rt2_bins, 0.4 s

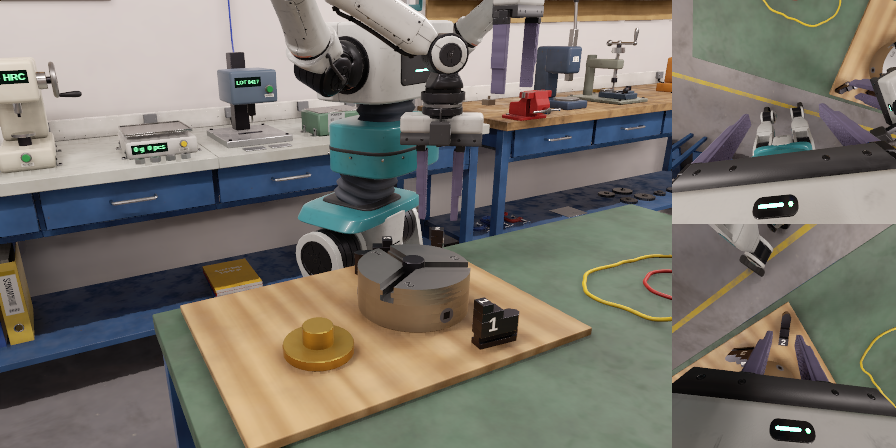R 350 -301 100, 0 0 -100, 91 42 0, 42. L 368 -58 293, 0 0 -100, 0 -100 0, 128. Base. Camera 773 -1094 394, -60 73 -33, 78 63 -3

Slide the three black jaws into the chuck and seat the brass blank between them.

0 129 129 119 128 128 128 172 128 128 128 128 128 128 0 128 128 128
